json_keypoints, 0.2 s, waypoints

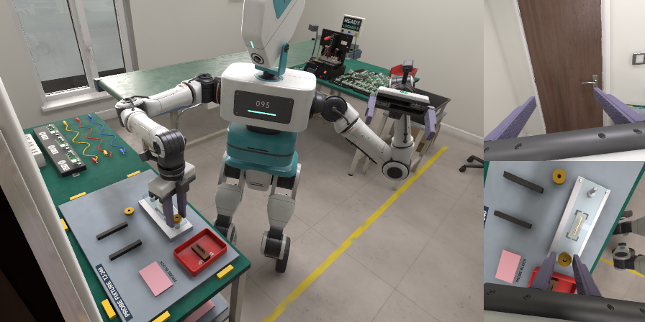R 518 -170 73, 0 0 -100, -94 35 0, 37. L 371 363 405, 98 -20 -7, -19 -98 2, 128. Base. Camera 1069 112 716, -80 -15 -58, -23 97 7
{"right": {"points": [518.6, -170.2, 193.0, 545.0, -180.1, 72.9, 491.8, -159.9, 73.0]}, "left": {"points": [253.5, 386.3, 413.7, 356.5, 290.3, 406.5, 385.3, 435.4, 404.0]}, "base": [0.0, 0.0, 0.000]}

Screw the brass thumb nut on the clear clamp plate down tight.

{"right": {"points": [518.5, -170.1, 193.3, 547.6, -179.8, 73.2, 489.1, -160.0, 73.3]}, "left": {"points": [253.6, 386.3, 413.7, 356.6, 290.3, 406.5, 385.4, 435.4, 404.0]}}
